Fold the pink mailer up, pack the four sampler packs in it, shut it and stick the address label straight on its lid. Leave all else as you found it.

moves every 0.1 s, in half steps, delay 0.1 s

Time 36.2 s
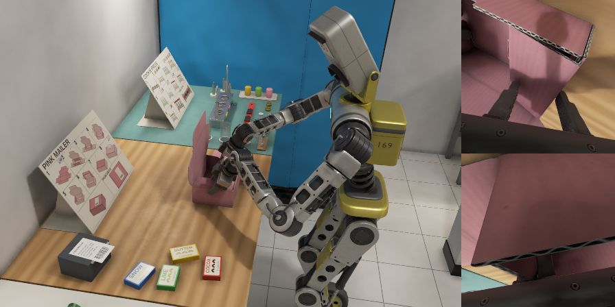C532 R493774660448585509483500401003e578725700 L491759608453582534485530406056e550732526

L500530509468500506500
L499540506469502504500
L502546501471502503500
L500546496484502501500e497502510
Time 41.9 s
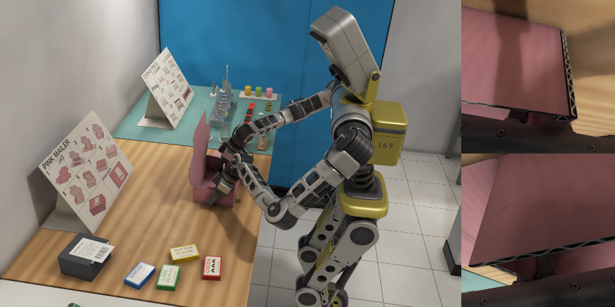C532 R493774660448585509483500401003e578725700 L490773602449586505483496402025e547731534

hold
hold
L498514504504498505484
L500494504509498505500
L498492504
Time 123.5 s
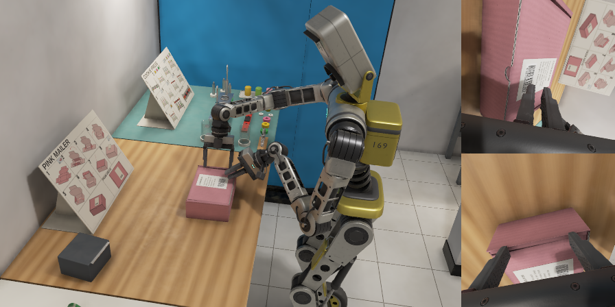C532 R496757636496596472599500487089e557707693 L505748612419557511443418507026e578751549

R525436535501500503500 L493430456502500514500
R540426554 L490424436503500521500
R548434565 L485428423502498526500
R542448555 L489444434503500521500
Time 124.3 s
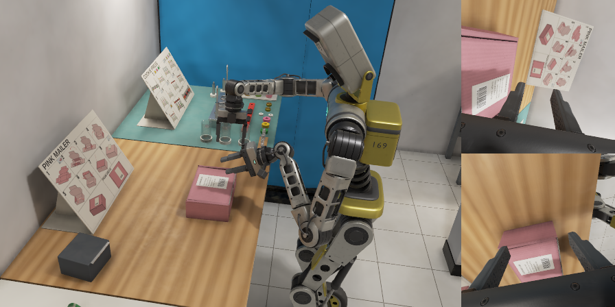C532 R508737653495596473599502487089e567700709 L501726592408538512462408505040e576749533

hold
R500500500 L500502500
R500500500
hold
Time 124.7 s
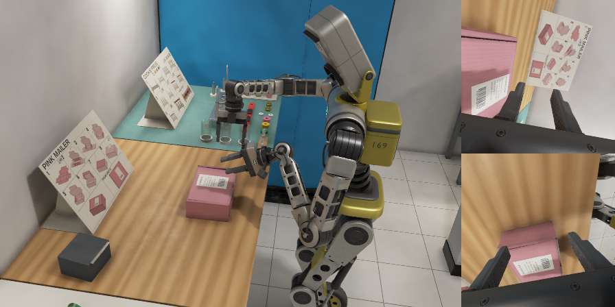C532 R508737652495596473599501487089e567700709 L501726592408537512463407505040e576749533

hold
hold
hold
hold
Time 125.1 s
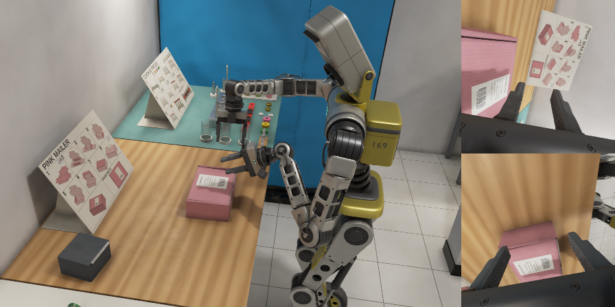C532 R508737652495596473599501487089e567700709 L501726592408537512463407505040e576749533

hold
hold
hold
hold
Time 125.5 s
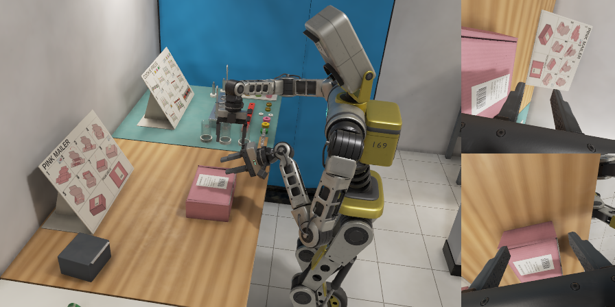C532 R508737652495596473599501487089e567700709 L501726592408537512463407505040e576749533

done
